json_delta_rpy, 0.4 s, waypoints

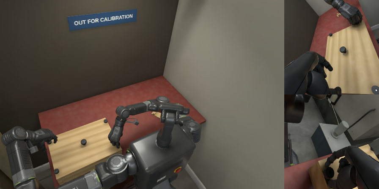R 260 118 962, 0 0 -100, -64 77 0, 11, tips 1 28 124, 29 64 126, 7 44 69, -10 41 62, -21 41 56. L 337 479 1102, 0 0 -100, -41 91 0, 28, tips 15 -17 124, 15 -77 126, 7 -43 74, -10 -40 66, -22 -39 60. Base. Camera -318 369 2026, 59 -41 -69, -49 -87 9

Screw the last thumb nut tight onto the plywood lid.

{"right": {"position": {"x": 0.0, "y": 0.1, "z": 0.1}, "grip": 0.00, "thumb": {"thumb_x": 8.9, "thumb_y": 15.0, "thumb_z": -1.3}, "index": {"index_x": -5.3, "index_y": -15.8, "index_z": -3.8}, "middle": {"middle_x": 0.0, "middle_y": -0.1, "middle_z": 0.0}, "ring": {"ring_x": -0.1, "ring_y": 0.0, "ring_z": -0.4}, "little": {"little_x": 0.0, "little_y": 0.1, "little_z": -0.4}}, "left": {"thumb": {"thumb_x": 0.2, "thumb_y": -0.3, "thumb_z": 0.2}, "index": {"index_x": 0.0, "index_y": 0.1, "index_z": 0.0}, "middle": {"middle_x": 0.0, "middle_y": 0.1, "middle_z": -0.3}, "ring": {"ring_x": 0.0, "ring_y": -0.1, "ring_z": 0.1}, "little": {"little_x": 0.2, "little_y": 0.0, "little_z": 0.0}}, "base": {"forward": -0.1, "left": 0.1, "turn_left": 0.0}}
